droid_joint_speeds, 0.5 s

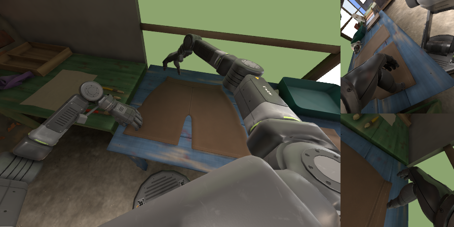R joints 82 34 -75 44 96 -55 -41, 693 -295 866, 7 -8 -99, 74 67 0, 91, tips 15 -5 125, 21 101 126, 4 103 125, -12 103 122, -28 102 104. L joints 61 25 -61 90 94 -89 -69, 408 41 830, 0 0 -100, 59 81 0, 52, tips 15 -14 124, 21 -80 126, 4 -81 125, -12 -82 121, -28 -83 109. Torso joints 257. Base. Head -22 52. Camera 98 -29 1334, 51 -23 -83, -37 -93 3

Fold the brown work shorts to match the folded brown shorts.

[-0.06, -0.04, 0.02, -0.06, 0.00, 0.04, -0.05, 0.12, 0.000, -0.023, -0.006, 0.000, 0.004, -0.003, 0.000, -0.006, 0.000, 0.000, -0.016, 0.000, 0.001, -0.014, 0.006, -0.03, 0.00, -0.01, -0.01, -0.02, 0.02, -0.03, 0.45, 0.000, 0.000, 0.000, 0.000, 0.000, 0.000, 0.000, 0.000, 0.000, 0.000, 0.000, 0.000, 0.000, 0.000, 0.000, 0.000, 0.000, 0.000, 0.000, 0.00, 0.00]
